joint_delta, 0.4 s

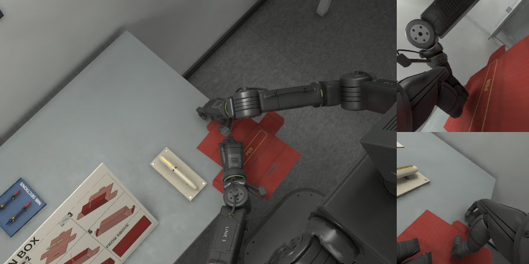R joints 29 15 -55 90 16 -69 55, 494 12 11, -14 19 -97, 99 8 -13, 30, tips 13 10 91, 13 69 91, 5 37 62, -9 34 56, -18 33 50. L joints 15 41 -68 108 -45 -21 72, 409 23 17, 48 -32 -82, -52 65 -56, 0, tips 18 -37 67, 14 -40 105, 5 -37 62, -9 -34 56, -19 -33 50. Torso joints 784. Base. Camera 162 405 1467, 23 -23 -95, -74 -68 -1

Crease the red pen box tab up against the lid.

R500500500499500501500499t500500500i500500500m500500499r500500500l500500500 L513503500469503566503500t500500500i500500500m500500500r500500500l500500500 B500500500
